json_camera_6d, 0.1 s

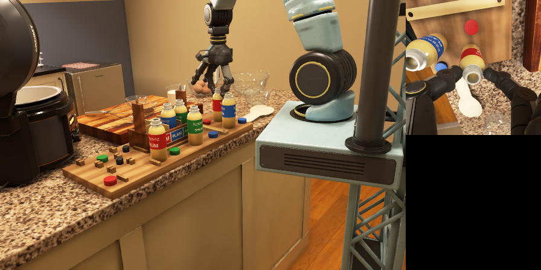R 60 -174 1395, 2 92 38, -59 -30 75, 34, tips 0 -30 176, 30 125 157, 0 27 178, -30 125 156. Camera 470, -5 -94 -34
{"arm": {"position": [0.060, -0.174, 1.395], "rotation": [-0.810, 0.240, -0.535, -0.586, -0.298, 0.753], "gripper": 0.034, "thumb": [0.000, -0.030, 0.176], "index": [0.030, 0.125, 0.157], "middle": [0.000, 0.027, 0.178], "ring": [-0.030, 0.125, 0.156]}}

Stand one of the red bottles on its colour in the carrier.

{"arm": {"position": [0.060, -0.173, 1.395], "rotation": [-0.810, 0.240, -0.535, -0.586, -0.298, 0.753], "gripper": 0.015, "thumb": [0.000, -0.026, 0.176], "index": [0.030, 0.125, 0.157], "middle": [0.000, 0.022, 0.177], "ring": [-0.030, 0.125, 0.156]}}
